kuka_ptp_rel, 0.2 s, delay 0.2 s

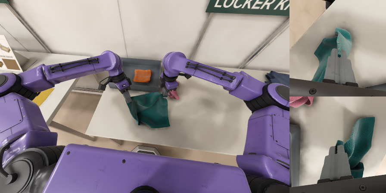R joints 92 33 92 105 -48 -115 -2, 456 -70 1019, -2 0 -100, -92 -38 2, 2. L joints 99 55 82 116 -29 -99 39, 380 129 1027, -33 -30 -89, 68 58 -45, 3. Torso joints 783. Base. Head 7 57. Camera 120 8 1485, 54 7 -84, 12 -99 0

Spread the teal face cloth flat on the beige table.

R: PTP_REL {A1 4.77, A2 -0.68, A3 -0.17, A4 0.83, A5 7.66, A6 -1.90, A7 6.43}
R: GRIP(1.7)
L: PTP_REL {A1 4.29, A2 1.52, A3 0.64, A4 1.06, A5 5.88, A6 -7.07, A7 -0.86}
L: GRIP(0.0)
